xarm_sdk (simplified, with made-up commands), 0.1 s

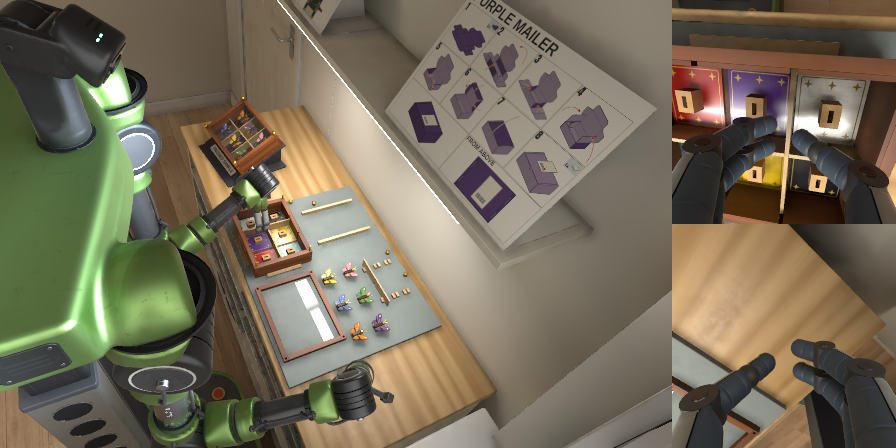R 413 -256 909, 1 0 -100, -70 -71 -1, 14, tips 0 -16 146, 12 15 147, -12 15 147. L 401 376 865, 0 -13 -99, 2 99 -13, 13, tips 0 16 146, 12 -15 146, -12 -15 146. Base. Camera 108 -543 1982, 36 56 -75, 90 -42 11
right.set_servo_cartesian([412.8, -256.4, 908.9, -179.7, -0.1, -44.5])
right.set_gripper_position(95)
right.move_thumb(0.0, -16.4, 145.9)
right.move_index(11.5, 14.8, 146.5)
right.move_middle(-11.5, 14.6, 146.6)
left.set_servo_cartesian([401.4, 376.0, 865.0, -172.5, 0.2, 178.9])
left.set_gripper_position(90)
left.move_thumb(0.0, 15.9, 145.6)
left.move_index(11.5, -14.6, 146.3)
left.move_middle(-11.5, -14.6, 146.4)
base.move(0.0, 0.0, 0.0)

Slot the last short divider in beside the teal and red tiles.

right.set_servo_cartesian([412.7, -256.6, 908.9, -179.6, -0.1, -44.5])
right.set_gripper_position(93)
right.move_thumb(0.0, -16.3, 146.0)
right.move_index(11.5, 14.5, 146.5)
right.move_middle(-11.5, 14.0, 146.6)
left.set_servo_cartesian([429.1, 347.0, 899.4, -172.5, 0.1, 169.7])
left.move_thumb(0.0, 15.8, 145.3)
left.move_index(11.5, -14.9, 146.3)
left.move_middle(-11.5, -14.9, 146.4)
base.move(0.0, -0.2, 0.0)
